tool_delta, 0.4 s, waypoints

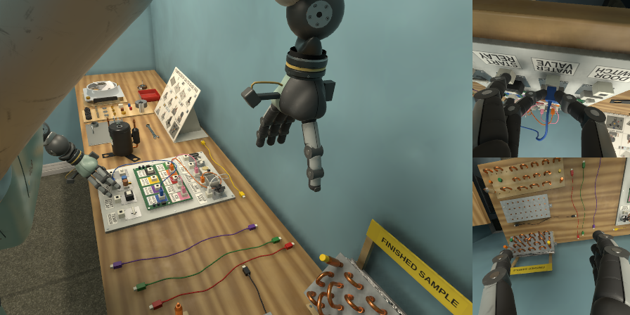R 109 285 468, 0 100 0, -38 0 93, 126, tips 0 -75 145, 23 74 147, 0 74 147, -23 74 147. L -458 756 1006, 62 76 19, -39 9 91, 9, tips 0 14 143, 23 -72 147, 0 -13 146, -23 -71 147. Base. Camera 807, 3 53 85, 100 -5 0

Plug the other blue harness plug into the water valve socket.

R500500500 L500501500500500500537t500526498i500468481m500486497r500468481 B500500500
